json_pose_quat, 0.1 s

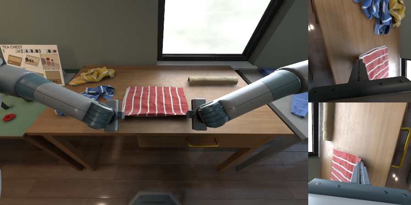R 530 -188 838, 62 0 -78, -78 1 -62, 3. L 527 175 835, 62 -1 -78, 78 0 62, 3. Base. Head 0 45. Camera 136 0 1329, 70 0 -71, 0 -100 0
{"right": {"position": [0.530, -0.188, 0.838], "rotation": [0.233, -0.666, 0.670, -0.233], "gripper": 0.003}, "left": {"position": [0.527, 0.175, 0.835], "rotation": [0.235, 0.669, 0.666, 0.232], "gripper": 0.003}, "base": [0.000, 0.000, 0.000], "head": [0.001, 0.787]}

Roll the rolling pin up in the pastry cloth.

{"right": {"position": [0.529, -0.188, 0.837], "rotation": [0.233, -0.665, 0.670, -0.233], "gripper": 0.000}, "left": {"position": [0.527, 0.175, 0.834], "gripper": 0.000}, "head": [0.001, 0.784]}
